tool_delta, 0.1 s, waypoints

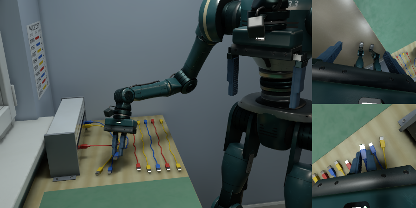R -159 543 1036, -13 87 -48, -97 0 26, 14. L 191 189 573, 0 100 0, -73 0 68, 110. Base. Camera 615, -1 33 94, 100 4 0

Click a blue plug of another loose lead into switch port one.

R508530490482500531486 L500500500 B500500500
